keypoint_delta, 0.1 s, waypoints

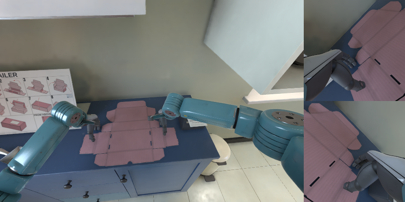R 57 539 368, 2 97 -24, -9 25 96, 58, tips 15 9 124, 21 82 125, 4 84 125. L -274 539 336, 2 97 -23, 10 -24 -97, 58, tips 15 -9 124, 21 -82 125, 4 -84 125. Base. Head 10 44. Camera 1361, 0 69 72, 100 0 0

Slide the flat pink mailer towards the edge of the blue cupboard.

R498502494501497492500502500t500500500i501505500m500500500 L502501495502497491502502499t500500500i501495501m500499500 B500500500 E501501
